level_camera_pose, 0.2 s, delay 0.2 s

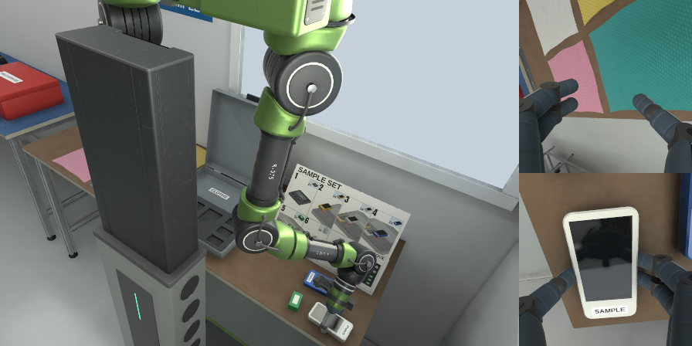R 301 963 590, 0 100 0, 60 0 80, 60, tips 0 -38 145, 12 39 146, -12 39 146. L -458 796 1165, -27 81 52, 39 58 -71, 60, tips 0 39 146, 12 -38 147, -12 -38 147. Base. Camera 982, 5 59 81, 100 -9 0
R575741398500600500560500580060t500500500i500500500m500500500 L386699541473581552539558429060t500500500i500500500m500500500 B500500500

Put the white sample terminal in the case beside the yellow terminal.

R576732401502600500569498573045t500524494i500478496m500478496
